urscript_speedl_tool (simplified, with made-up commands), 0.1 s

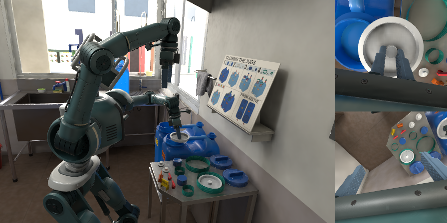R 6 166 864, 0 100 0, 14 0 99, 110. L 97 540 1170, 25 97 3, 9 0 -100, 20. Base. Camera 1482, 2 32 95, 100 -6 0

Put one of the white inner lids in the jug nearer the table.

right: speedl(in_tool([0.000, 0.000, 0.000, 0.00, 0.00, 0.00]), a=5)
right: rq_move(0)
left: speedl(in_tool([-0.018, -0.112, 0.007, 0.00, 0.00, 0.00]), a=5)
left: rq_move(234)
set_base([0.000, 0.000, 0.00])
